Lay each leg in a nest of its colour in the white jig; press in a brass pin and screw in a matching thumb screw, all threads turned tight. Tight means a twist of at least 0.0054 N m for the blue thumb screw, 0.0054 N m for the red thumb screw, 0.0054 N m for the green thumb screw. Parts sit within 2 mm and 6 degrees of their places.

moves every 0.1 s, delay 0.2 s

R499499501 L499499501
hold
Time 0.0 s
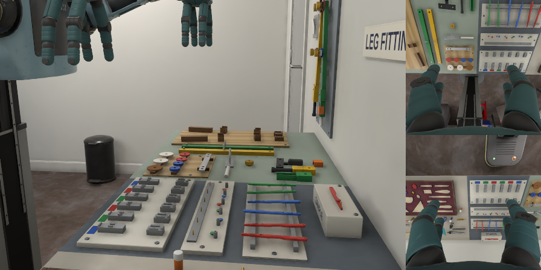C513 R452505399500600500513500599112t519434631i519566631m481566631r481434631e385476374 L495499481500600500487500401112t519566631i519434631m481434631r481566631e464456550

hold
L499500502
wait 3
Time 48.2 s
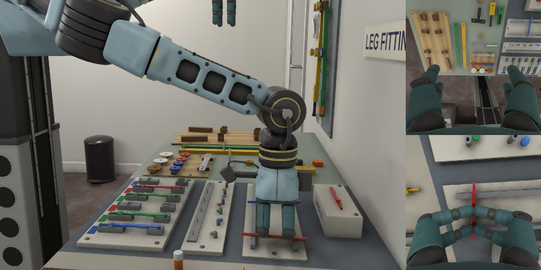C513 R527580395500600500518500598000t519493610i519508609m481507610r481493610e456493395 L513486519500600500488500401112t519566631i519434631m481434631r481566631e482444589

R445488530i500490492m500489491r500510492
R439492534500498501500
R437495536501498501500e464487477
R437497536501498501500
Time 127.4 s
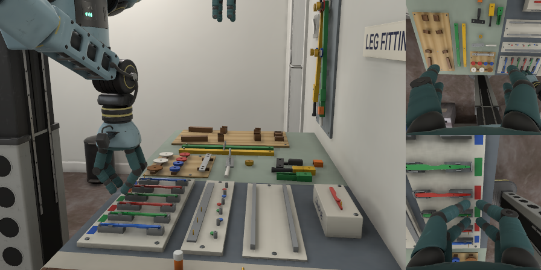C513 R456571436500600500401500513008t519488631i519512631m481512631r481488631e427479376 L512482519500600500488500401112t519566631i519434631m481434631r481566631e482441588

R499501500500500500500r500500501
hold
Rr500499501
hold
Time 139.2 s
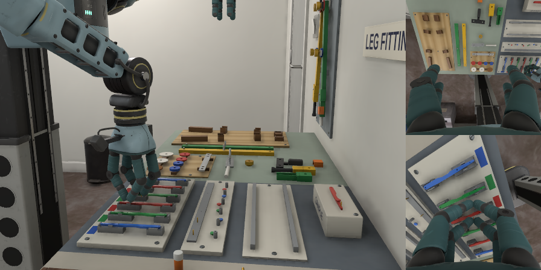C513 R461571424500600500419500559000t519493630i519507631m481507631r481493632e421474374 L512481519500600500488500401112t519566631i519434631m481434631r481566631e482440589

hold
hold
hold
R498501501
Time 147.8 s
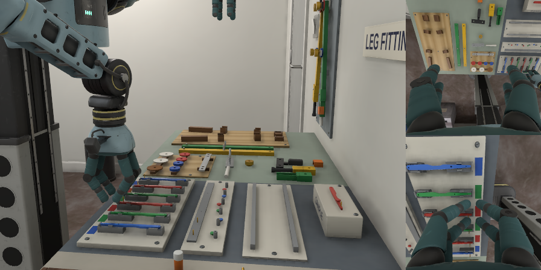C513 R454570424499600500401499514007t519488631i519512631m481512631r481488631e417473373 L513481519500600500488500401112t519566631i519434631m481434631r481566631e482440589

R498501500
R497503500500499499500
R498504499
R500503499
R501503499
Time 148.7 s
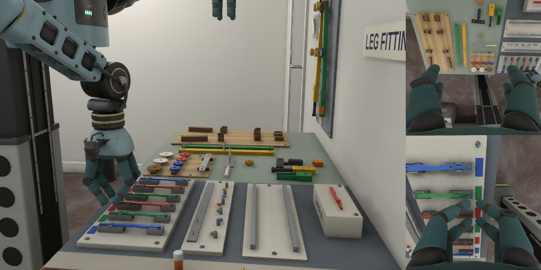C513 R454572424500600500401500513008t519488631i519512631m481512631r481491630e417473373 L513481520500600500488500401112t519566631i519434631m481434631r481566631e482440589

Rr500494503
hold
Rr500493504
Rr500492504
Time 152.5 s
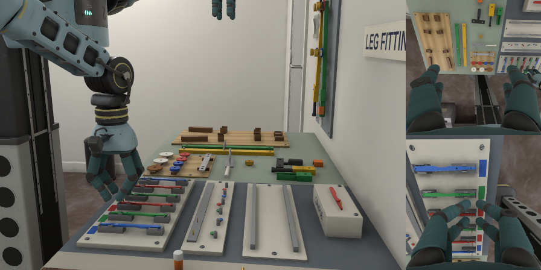C513 R459569422500600500401500513008t519488631i519512631m481512631r481487632e418472373 L512481520500600500488500401112t519566631i519434631m481434631r481566631e482440588

R556502475
R557504475
R553507477
R547511480
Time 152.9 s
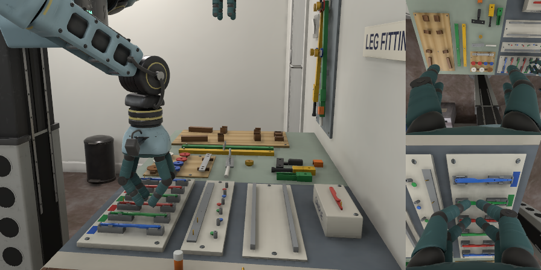C513 R477569414499600500401499513008t519488631i519512631m481512631r481488631e428473375 L513481519500600500488500401112t519566631i519434631m481434631r481566631e482440589

R535514485
R520517491
R509514496
R502509499
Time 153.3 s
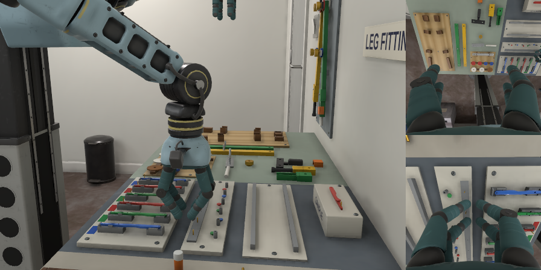C513 R493573407499600500401499513008t519488631i519512631m481512631r481488631e437476378 L513481519500600500488500401112t519566631i519434631m481434631r481566631e482440589

hold
hold
hold
hold
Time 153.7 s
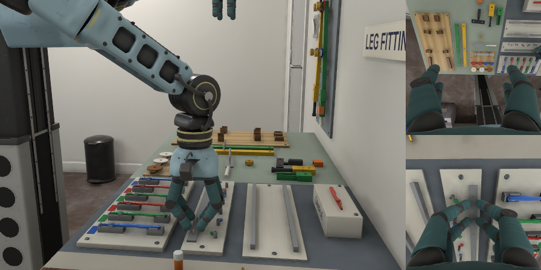C513 R494576406500600500401500513008t519488631i519512631m481512631r481488631e438477379 L512481519500600500488500401112t519566631i519434631m481434631r481566631e482440589

R499501502
R499502502
hold
hold
hold
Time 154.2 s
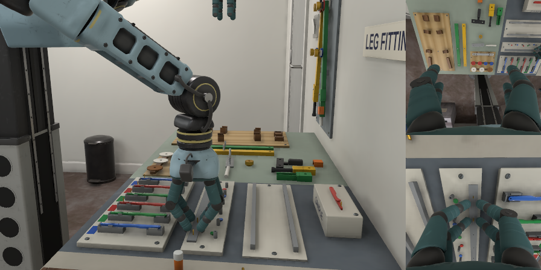C513 R494577407500600500401500513008t519488631i519512631m481512631r481488631e439477379 L513481519500600500488500401112t519566631i519434631m481434631r481566631e482440589

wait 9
R499499500501501500500
hold
hold
hold
hold
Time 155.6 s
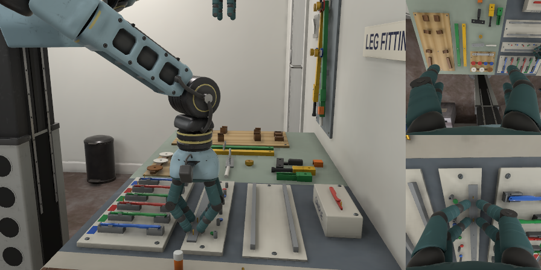C513 R494577407500600501401500514008t519488631i519512631m481512631r481488631e438477379 L513481519500600500488500401112t519566631i519434631m481434631r481566631e482440589

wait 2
Rt500505500i500494500m500495500r500505500
hold
Rt500505500m500495500r500505500
Rt500504500i500495500m500495500r500505500
Rt500502498i500497498m500497498r500503498
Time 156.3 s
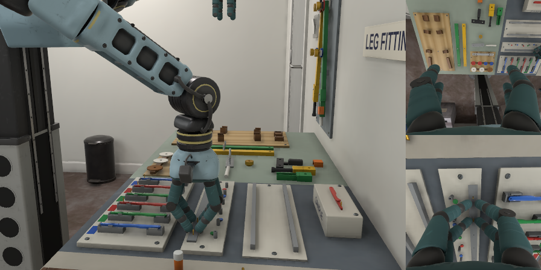C513 R494577407500600501401500514000t519492631i519508631m481508631r481492631e438477379 L513481519500600500488500401112t519566631i519434631m481434631r481566631e482440589

Rt500502498
hold
hold
hold
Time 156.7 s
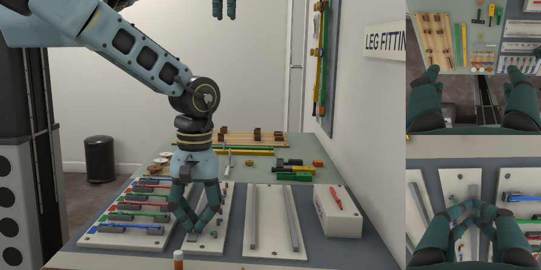C513 R494577407500600501401500514000t519492631i519507631m481508631r481492631e438477379 L513481519500600500488500401112t519566631i519434631m481434631r481566631e482440589

hold
hold
hold
hold
R499498501
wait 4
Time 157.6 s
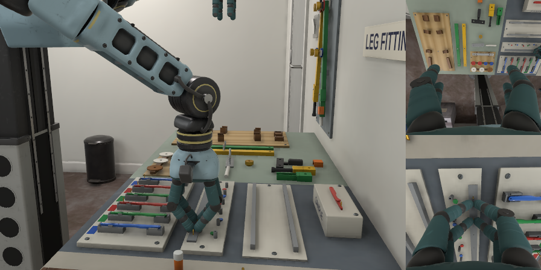C513 R494577407500600501401500514000t519493630i519507630m481508630r481492630e438477379 L513481519500600500488500401112t519566631i519434631m481434631r481566631e482440589

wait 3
R499498501 L499498501
R499496501e503496501 L499496501e501497499
R499495501 L499495501
hold
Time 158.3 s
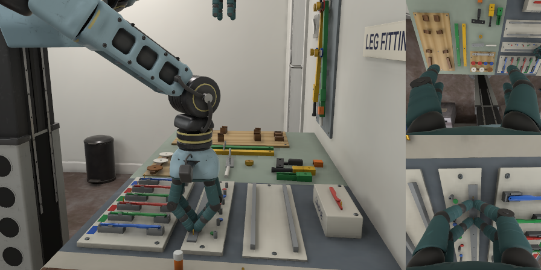C513 R494577407500600501401500514000t519493630i519507630m481508630r481492630e438477379 L513481519500600500488500401112t519566631i519434631m481434631r481566631e482439589

L498499501
hold
hold
R498498500
R495492501499501500500
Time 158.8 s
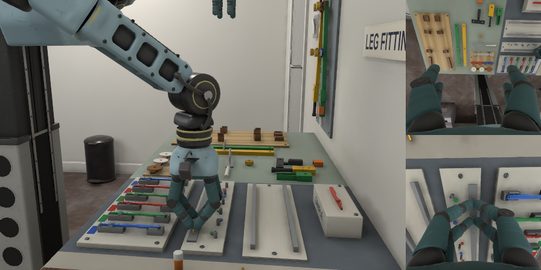C513 R494576407500600501401500514000t519493630i519507630m481508630r481492630e439476379 L512480519500600500488500401112t519566631i519434631m481434631r481566631e482439589

R489485502499504500500
R473482505500511500500
R455483507500518500500
R440488509500523501500
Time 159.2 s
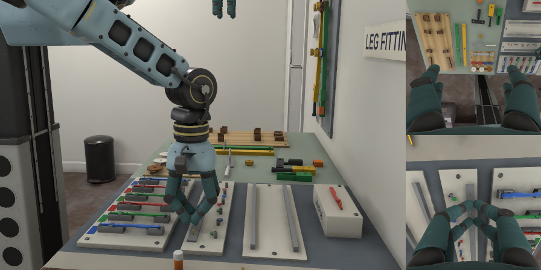C513 R491572407500600500402500518000t519493630i519507630m481508630r481492630e435474377 L513480519500600500488500401112t519566631i519434631m481434631r481566631e482439589

R433493511500526501500
R434498511500526501500
R440502511501524500500
R454506509501519500500
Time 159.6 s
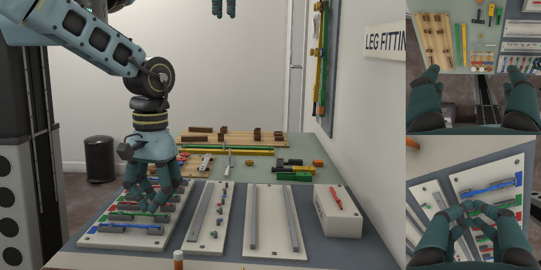C513 R470569410500600500411500545000t519493630i519507630m481508630r481492630e419471373 L512480519500600500488500401112t519566631i519434631m481434631r481566631e482439589

R468508506500513501500
R481507504500507501500
hold
hold
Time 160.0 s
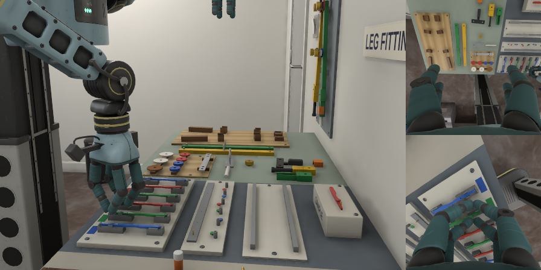C513 R458571412500600500420500561000t519493630i519507630m481508630r481492630e412469373 L512480519500600500488500401112t519566631i519434631m481434631r481566631e483439589

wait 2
R499500501
R499502501
R498503501
R498503501
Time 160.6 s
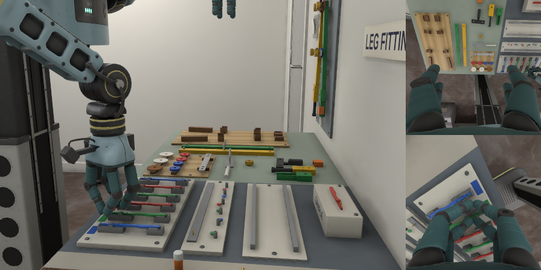C513 R457572412500600500421499561000t519493630i519507630m481508630r481492630e412470373 L512480519500600500488500401112t519566631i519434631m481434631r481566631e482439589

hold
R498500502
R498500502
R498500502
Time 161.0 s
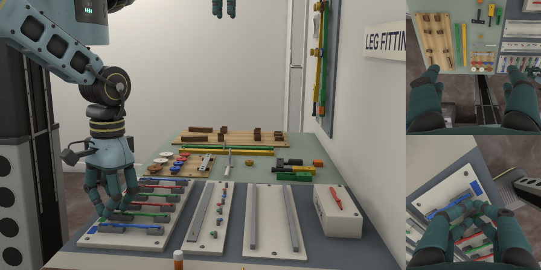C513 R456573412500600500421499561000t519493630i519507630m481508630r481492630e412470373 L512480519500600500488500401112t519566631i519434631m481434631r481566631e482439589

R498500502
R498499502
R497499502
R497499502500499500500
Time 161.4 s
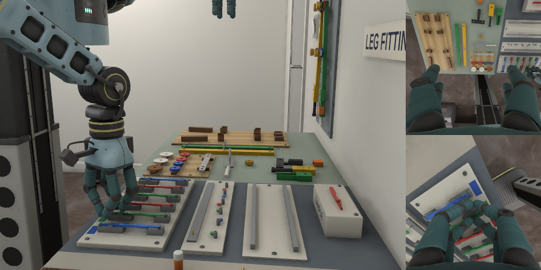C513 R456573413500600500421499561000t519493630i519507630m481508630r481492630e412470373 L512480519500600500488500401112t519566631i519434631m481434631r481566631e482439589

R498500501500493500500
R499500500500486500500
R500500499500481500500
R500499499500479500500
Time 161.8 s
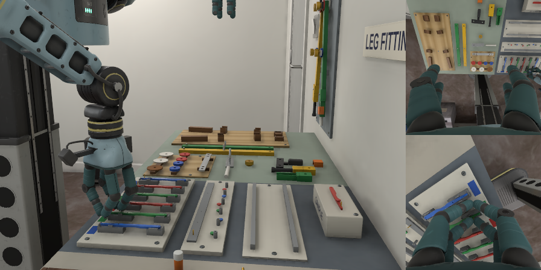C513 R456573413500600500418499558000t519493630i519507630m481508630r481492630e412470373 L512480519500600500488500401112t519566631i519434631m481434631r481566631e482439589

R501499499500478500500
R501499499500478500500
R501500499500478500500
R500500499500479500500
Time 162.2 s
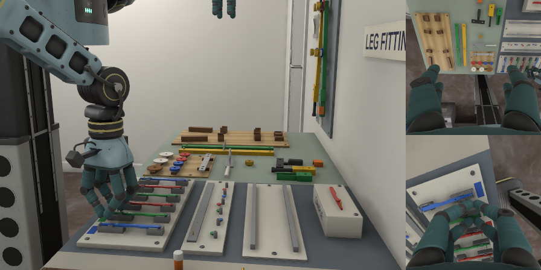C513 R456573412499600500407499536000t519493630i519507630m481508630r481492630e412470373 L512480519500600500488500401112t519566631i519434631m481434631r481566631e482439589

R500500500500485499500
R499499501
R498499501
hold
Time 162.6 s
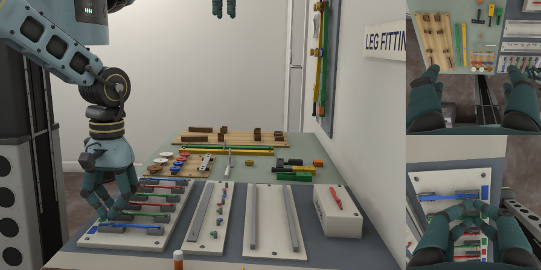C513 R456573412499600500401499515000t519493630i519507630m481508630r481492630e412470373 L512480519500600500488500401112t519566631i519434631m481434631r481566631e482439589

hold
R498500501
hold
R498499501
R498499501
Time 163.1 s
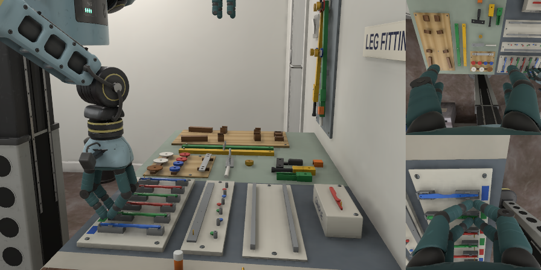C513 R456573412500600500401500514000t519493630i519507630m481508630r481492630e411470373 L512480519500600500488500401112t519566631i519434631m481434631r481566631e482439589

R498499501
hold
R498499501
hold
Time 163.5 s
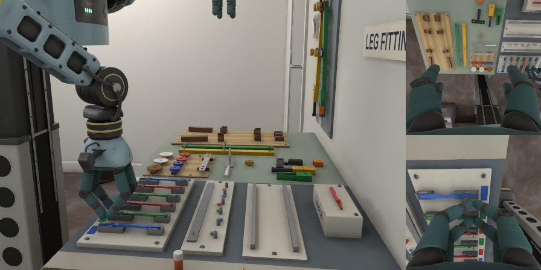C513 R455573412500600500401500514000t519493630i519507630m481508630r481492630e411470373 L512480519500600500488500401112t519566631i519434631m481434631r481566631e482439589

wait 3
R500500501
hold
hold
R500499501
R501499501
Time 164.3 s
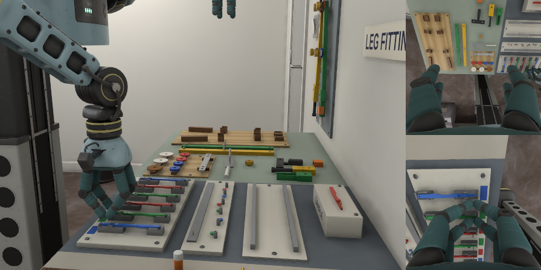C513 R455573412500600500401500514000t519493630i519507630m481508630r481492630e411470373 L512480519500600500488500401112t519566631i519434631m481434631r481566631e482439589

hold
hold
R500500500
R501500500
hold
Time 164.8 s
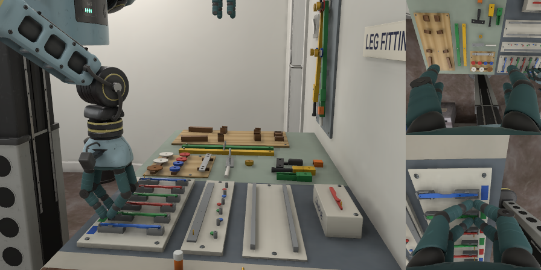C513 R456573412500600500401500514000t519493630i519507630m481508630r481492630e411470373 L512480519500600500488500401112t519566631i519434631m481434631r481566631e482439589

hold
R500499501
hold
hold
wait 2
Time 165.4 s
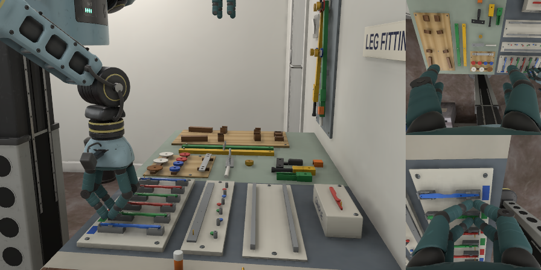C513 R456573412500600500401500514000t519493630i519507630m481508630r481492630e412470373 L512480519500600500488500401112t519566631i519434631m481434631r481566631e482439589

R498500501
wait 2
R498499501
hold
R498499500
R498499500
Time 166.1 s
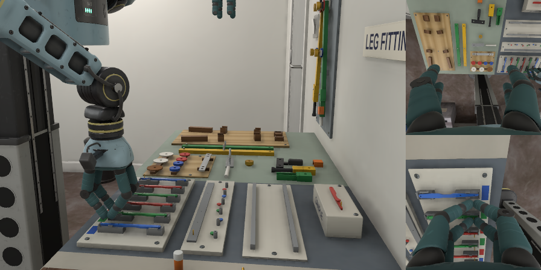C513 R456573412500600500401500514000t519493630i519507630m481508630r481492630e411470373 L512480519500600500488500401112t519566631i519434631m481434631r481566631e482439589

R498499501
R498499501
R498500501
R498500501
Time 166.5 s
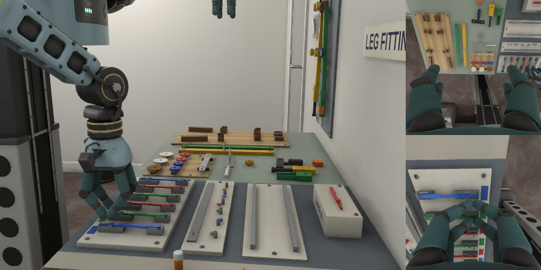C513 R456573412500600500401500514000t519493630i519507630m481508630r481492630e411470373 L512480519500600500488500401112t519566631i519434631m481434631r481566631e482439589

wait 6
R500499501
hold
hold
R500499501
hold
R501500500
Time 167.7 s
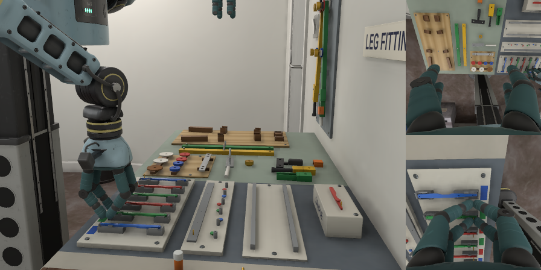C513 R456573412500600500401500514000t519493630i519507630m481508630r481492630e411470373 L512480519500600500488500401112t519566631i519434631m481434631r481566631e482439589

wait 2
R500499501
R500499501
hold
R500499501
hold
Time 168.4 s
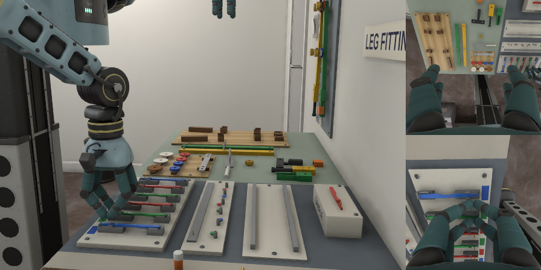C513 R456573412500600500401500514000t519493630i519507630m481508630r481492630e411470373 L512480519500600500488500401112t519566631i519434631m481434631r481566631e482439589

hold
R500500501
hold
R499500501
hold
R498499501
hold
R498499500
hold
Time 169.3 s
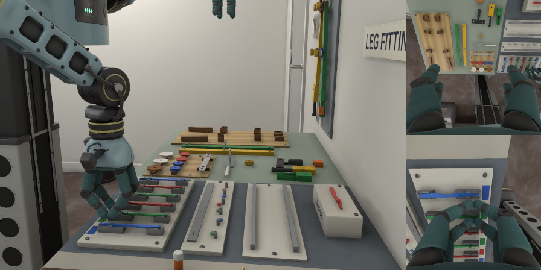C513 R456573412500600500401500514000t519493630i519507630m481508630r481492630e412470373 L512480519500600500488500401112t519566631i519434631m481434631r481566631e482439589

R498499501
R498500501
R498500501
R498500501
R498499501
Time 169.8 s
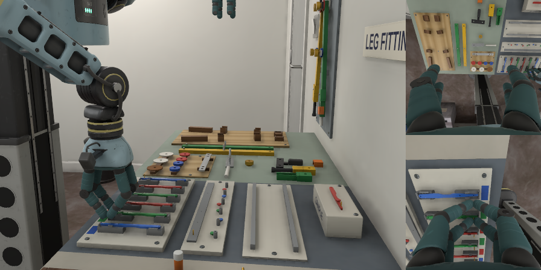C513 R456573412500600500401500514000t519493630i519507630m481508630r481492630e411470373 L512480519500600500488500401112t519566631i519434631m481434631r481566631e482439589

R498499501
R498499501
hold
R498499501
hold
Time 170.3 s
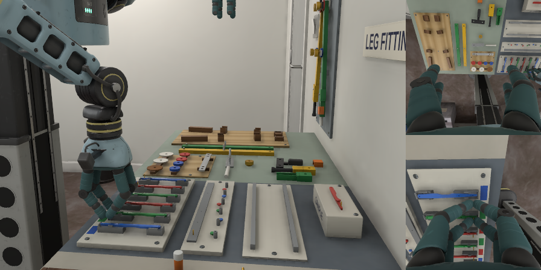C513 R455573412500600500401500514000t519493630i519507630m481508630r481492630e411470373 L512480519500600500488500401112t519566631i519434631m481434631r481566631e482439589

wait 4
R500500500
hold
hold
R500499501
R501499501
hold
hold
